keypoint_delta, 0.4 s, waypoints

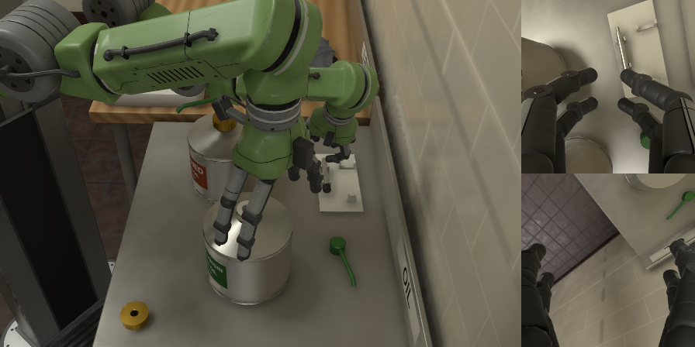R 15 522 491, 0 100 0, 64 0 77, 126, tips 18 -74 147, 18 74 147, -18 74 147, -18 -74 147. L 136 774 908, -8 91 41, 94 20 -26, 23, tips 18 20 147, 18 -19 147, -18 -20 146, -18 20 146. Base. Camera 938, 0 68 73, 100 0 0

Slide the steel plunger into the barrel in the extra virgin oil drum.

R500500500 L538563633491518413478521392t500501500i500499500m500499500r500501500 B500500500
